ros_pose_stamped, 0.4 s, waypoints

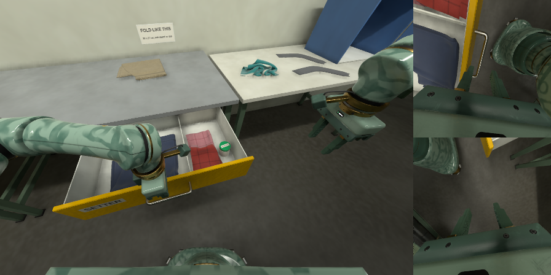R 422 -327 966, 1 0 -100, 99 12 1, 50. L 329 127 866, 0 0 -100, -96 -29 0, 37. Base. Head 0 50. Camera 178 -2 1278, 64 0 -77, 0 -100 0
right_pose: {position: {x: 0.4219, y: -0.3274, z: 0.9661}, orientation: {x: 0.664, y: 0.748, z: 0.003, w: 0.003}}
right_gripper: {position: 0.0502}
left_pose: {position: {x: 0.3294, y: 0.1272, z: 0.8659}, orientation: {x: 0.803, y: -0.597, z: 0.000, w: 0.000}}
left_gripper: {position: 0.0375}
base: {forward: 0.0000, left: 0.0000, turn_left: 0.000}
head: {pan: 0.000, tilt: 0.878}

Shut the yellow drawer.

right_pose: {position: {x: 0.4249, y: -0.3261, z: 0.9653}, orientation: {x: 0.664, y: 0.748, z: 0.001, w: 0.002}}
left_pose: {position: {x: 0.3316, y: 0.1283, z: 0.8590}, orientation: {x: 0.803, y: -0.597, z: 0.001, w: 0.001}}
base: {forward: 0.0002, left: 0.0002, turn_left: 0.000}
